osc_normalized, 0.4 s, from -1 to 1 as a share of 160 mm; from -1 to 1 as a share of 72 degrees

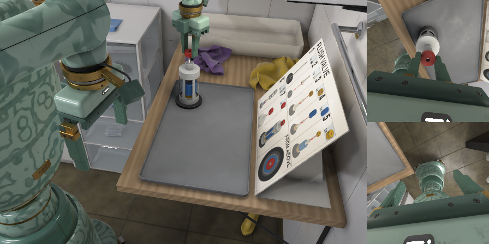R 409 -45 1123, 0 0 -100, 0 -100 0, 110. L 356 502 1004, 0 -1 -100, 93 -36 0, 31. Base. Camera 683 -359 1503, -28 70 -65, 93 38 0

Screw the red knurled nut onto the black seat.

[0.000, 0.000, 0.000, 0.000, 0.000, 0.000, -1.00, -0.002, -0.003, -0.087, 0.000, 0.002, 0.217, 0.61, 0.000, 0.000, 0.000]
